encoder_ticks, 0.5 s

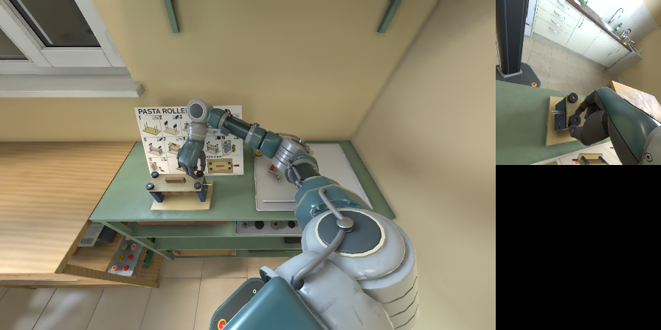R joints 54 39 -45 84 95 -98 -76, 519 -145 124, 0 -2 -100, -39 92 -2, 11, tips 15 28 124, 15 65 125, 6 43 74, -10 40 66, -22 39 60. Torso joints 722. Base. Head -39 50. Camera 115 -51 619, 50 -40 -77, -63 -78 0
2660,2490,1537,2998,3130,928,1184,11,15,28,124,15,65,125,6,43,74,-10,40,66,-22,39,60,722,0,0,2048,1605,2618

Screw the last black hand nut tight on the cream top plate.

2498,2612,1615,3291,2836,1229,1924,0,17,43,120,17,50,121,6,43,69,-10,40,61,-20,39,54,722,0,0,2048,1605,2618
